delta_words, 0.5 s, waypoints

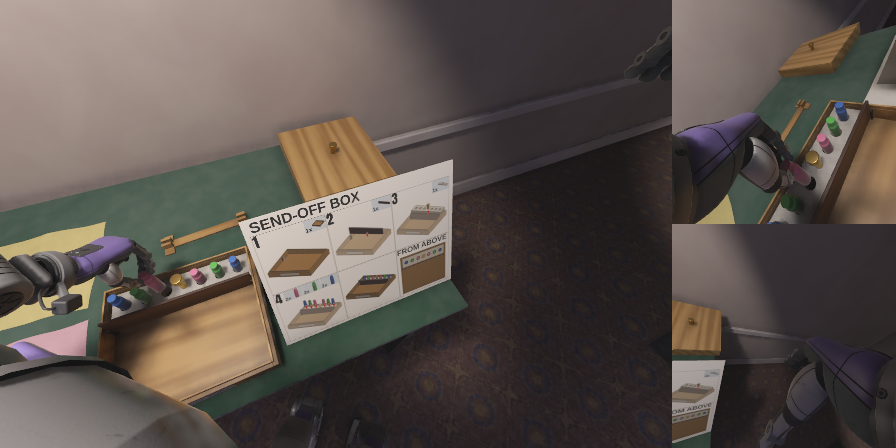R 325 137 252, 0 100 1, 31 -1 95, 96, tips 15 -12 123, 21 106 124, 4 106 125, -13 107 122. L -393 488 214, 0 100 0, -14 0 -99, 10, tips 15 -34 124, 23 -60 125, 6 -57 125, -10 -43 56. Base. Head 18 55. Camera 1392, 0 82 57, 100 0 0

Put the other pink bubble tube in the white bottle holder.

R right 0 L down 23 tipaway 0 close 10t500490497i499505498m500505498r500500500 B500500500
